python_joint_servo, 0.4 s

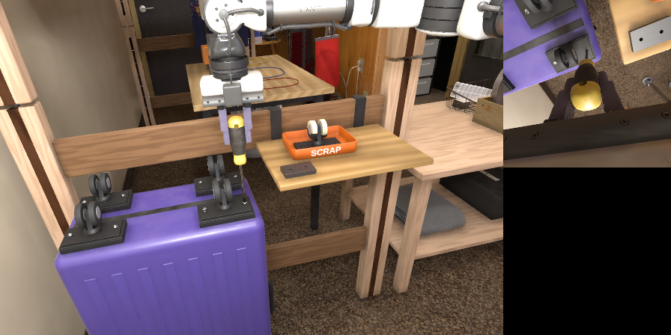R joints 58 96 -90 80 -84 92 89, 804 -180 846, -1 0 -100, -92 -39 1, 32. Torso joints 543. Base. Camera 568 364 1101, 32 -82 -48, -94 -32 -7
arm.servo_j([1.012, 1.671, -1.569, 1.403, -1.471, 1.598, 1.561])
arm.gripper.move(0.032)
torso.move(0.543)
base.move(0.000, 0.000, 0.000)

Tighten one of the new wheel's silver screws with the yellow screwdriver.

arm.servo_j([0.998, 1.697, -1.608, 1.379, -1.439, 1.571, 2.549])
arm.gripper.move(0.024)
